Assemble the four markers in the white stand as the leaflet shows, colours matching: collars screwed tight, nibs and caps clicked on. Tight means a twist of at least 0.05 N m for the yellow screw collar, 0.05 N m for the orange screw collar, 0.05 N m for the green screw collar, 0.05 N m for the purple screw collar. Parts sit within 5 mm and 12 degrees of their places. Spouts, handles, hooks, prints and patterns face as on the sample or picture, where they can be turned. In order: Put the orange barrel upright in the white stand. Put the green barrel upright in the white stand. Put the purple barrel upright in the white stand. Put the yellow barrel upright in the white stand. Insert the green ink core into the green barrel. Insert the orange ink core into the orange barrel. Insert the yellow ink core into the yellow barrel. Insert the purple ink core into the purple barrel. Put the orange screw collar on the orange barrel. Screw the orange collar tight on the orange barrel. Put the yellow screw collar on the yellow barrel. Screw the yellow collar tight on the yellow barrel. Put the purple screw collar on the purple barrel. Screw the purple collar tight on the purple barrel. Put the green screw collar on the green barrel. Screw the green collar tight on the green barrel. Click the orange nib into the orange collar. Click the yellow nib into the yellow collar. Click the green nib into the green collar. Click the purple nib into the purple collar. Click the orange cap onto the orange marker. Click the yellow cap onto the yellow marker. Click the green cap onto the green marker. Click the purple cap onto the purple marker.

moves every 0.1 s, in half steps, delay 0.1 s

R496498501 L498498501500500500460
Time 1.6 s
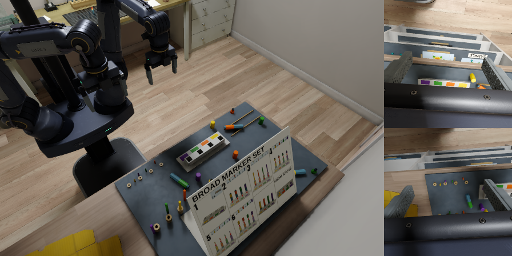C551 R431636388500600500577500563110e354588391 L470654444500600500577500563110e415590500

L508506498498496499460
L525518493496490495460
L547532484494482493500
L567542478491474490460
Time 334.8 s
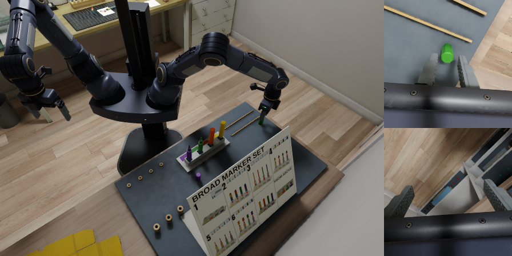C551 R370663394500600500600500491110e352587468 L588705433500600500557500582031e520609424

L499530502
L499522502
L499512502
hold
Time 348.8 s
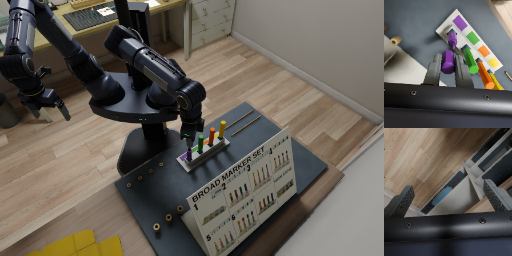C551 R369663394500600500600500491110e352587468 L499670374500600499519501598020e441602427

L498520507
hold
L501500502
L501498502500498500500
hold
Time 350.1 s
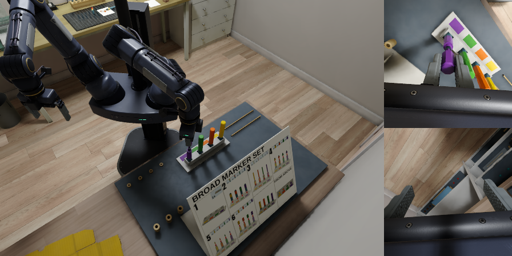C551 R369663394500600500600500491110e352587468 L499675375500600500518500598020e441603426

L501510502
L501510502
L501508502
L501508502
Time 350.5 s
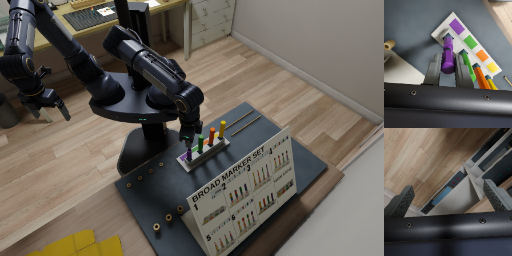C551 R369663394500600500600500491110e352587468 L499677375500600500518500598020e441603425

L501508502
L501510502
L501510502
L501510502
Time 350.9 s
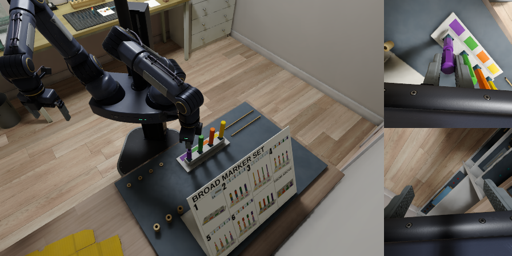C551 R369663394500600500600500491110e352587468 L499679375500600500518500598020e441604425

L501510502
L501510504
L501510504
L501508502
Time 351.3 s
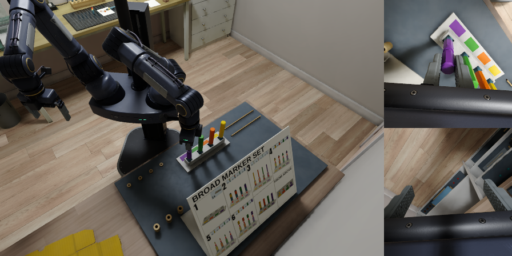C551 R369663394500600500600500491110e352587468 L499681375500600500518500598020e441604424

L501506502e496508493
L501506502
L501506502
L501508502
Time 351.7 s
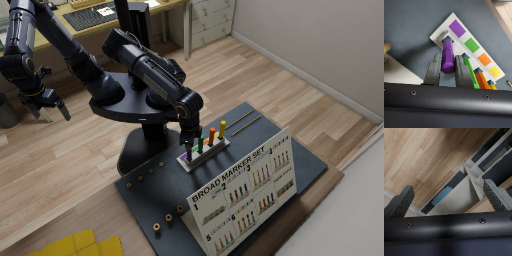C551 R369663394500600500600500491110e352587468 L499683375500600500518500598020e440605423

L501510502
L501510502
L501512502
L501516502
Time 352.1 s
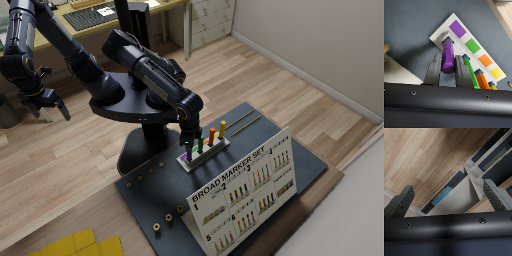C551 R369663394500600500600500491110e352587468 L499684375500600500518500598020e440605423

L501518502
L501522502
L501528502
L501532502
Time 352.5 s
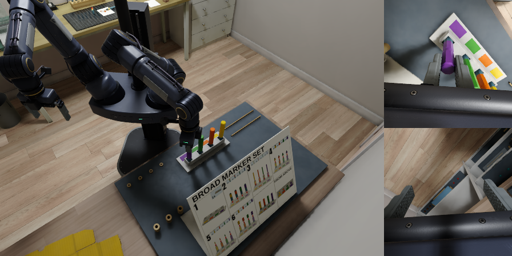C551 R369663394500600500600500491110e352587468 L499684375501600500518500598020e440605422

L502500501
hold
hold
hold
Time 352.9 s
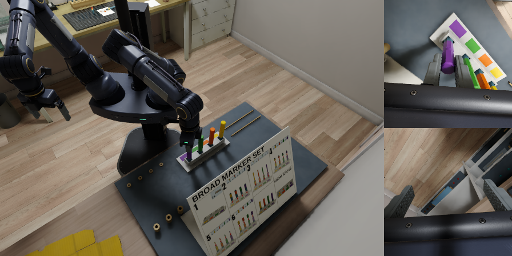C551 R369663393500600500600500491110e352587468 L499684375500600500518500598020e441605423

hold
hold
L501500502
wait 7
L501498502500500500511
hold
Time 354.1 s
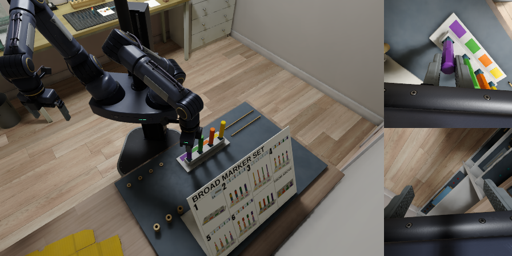C551 R369663394500600500600500491110e352587468 L499684375500600500518500598020e441605423

hold
hold
hold
L501486502
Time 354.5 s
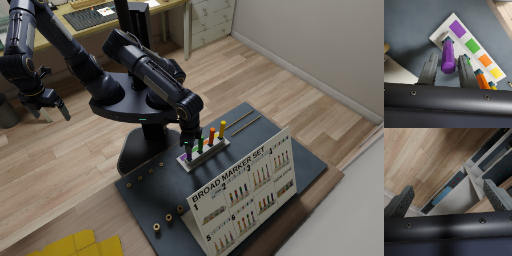C551 R369663394500600500600500491110e352587468 L499684375500600500518500598031e441605423

L501466502500500500540
L507440504500500500540
L520422505500500500540
L546428507500500500530e532482503
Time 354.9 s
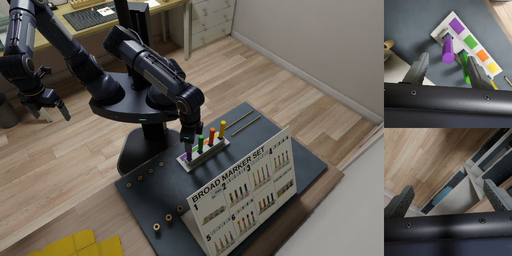C551 R369663394500600500600500491110e352587468 L501673375500600500518500598074e443602426

L574446512e549486488
L591460513e563486480
L598462515e572486481
L596464514e572490483
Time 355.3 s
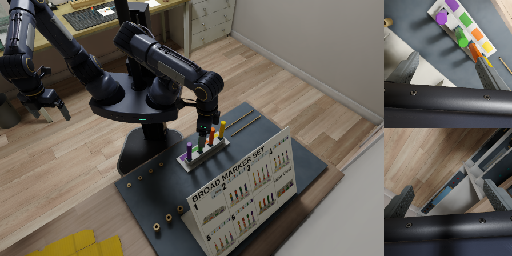C551 R369663394500600500600500491110e352587468 L518663377500600500518500598090e455598423

L587468514e566494485
L570472511e554496486
L550480508
L526490505
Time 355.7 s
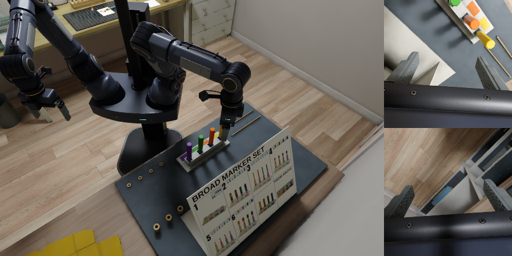C551 R370663394500600500600500491110e352587468 L533658379500600500519500598090e467597420

hold
L501498504
hold
hold
hold
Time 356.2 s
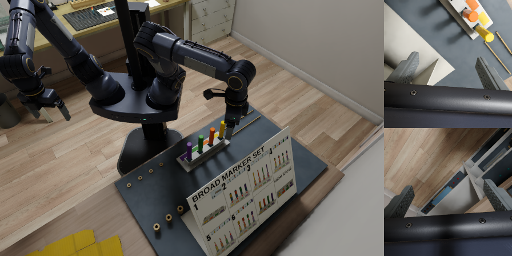C551 R369663394500600500600500491110e352587468 L534657379500600500518500598090e468597420

hold
hold
hold
hold
